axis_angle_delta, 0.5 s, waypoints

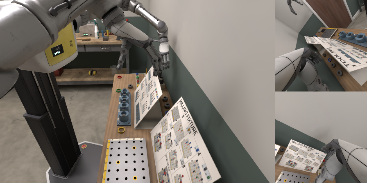R 536 -172 519, 0 0 -100, 100 0 0, 104, tips 9 -10 133, 25 112 135, 7 113 135, -11 113 131. L 585 441 280, 21 3 -98, -12 99 1, 87, tips 10 0 134, 25 -102 136, 6 -103 135, -11 -104 131. Base. Camera 647 -632 735, -20 81 -55, 97 24 0

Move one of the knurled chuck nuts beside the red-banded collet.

right position: 0.0 0.0 0.0; rotation: 0.70 -0.71 -0.01 0.1
left position: 2.8 -0.8 -11.8; rotation: 0.26 -0.73 -0.64 9.5; gripper: 6.1; thumb: 0.2 -1.4 0.0; index: 0.0 1.3 0.0; middle: 0.0 1.4 0.0; ring: 0.0 1.6 0.0
base: 0.0 0.0 0.0
